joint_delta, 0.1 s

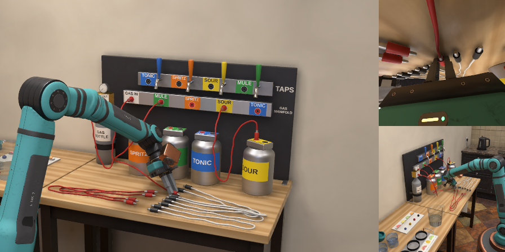R joints 32 13 106 -37 71 114, 562 -460 796, -37 -44 -82, 77 -64 0, 14. Camera -1212 -557 1493, 97 2 -24, 3 -100 3

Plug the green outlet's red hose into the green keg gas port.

R501490481513520478486
